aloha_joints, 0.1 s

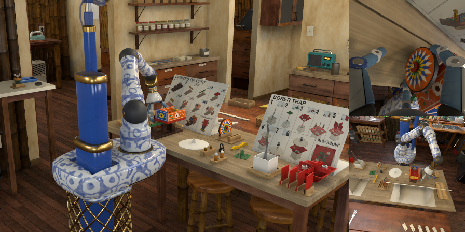R joints -61 47 -30 80 12 66 122, 467 308 58, 0 -23 -97, 0 -97 23, 107, tips 0 -57 147, 57 29 147, -57 29 147. Torso joints 493. Base. Camera -1076 -1417 751, 67 69 -28, 72 -70 1
[-1.056, 0.823, -0.524, 1.400, 0.212, 1.148, 2.125, 0.76, 0.000, -0.057, 0.147, 0.057, 0.029, 0.147, -0.057, 0.029, 0.147, 0.493, 0.000, 0.000, 0.000]

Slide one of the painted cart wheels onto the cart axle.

[-1.054, 0.814, -0.526, 1.419, 0.209, 1.137, 2.119, 0.65, 0.000, -0.057, 0.147, 0.049, 0.028, 0.148, -0.048, 0.028, 0.148, 0.493, 0.000, 0.000, 0.000]
